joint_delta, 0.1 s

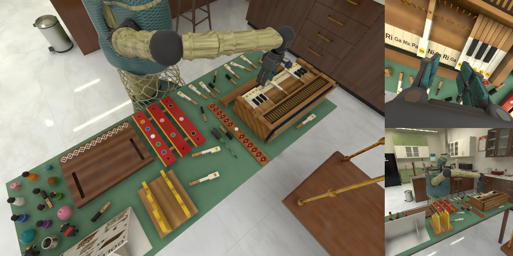R joints 120 21 63 84 120 79 72, 818 -8 175, 0 1 -100, -32 -95 -1, 48. Torso joints 457. Base. Camera 873 -785 890, -27 41 -87, 85 53 -1

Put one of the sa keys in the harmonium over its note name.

R521550492590491485517500 B500500500
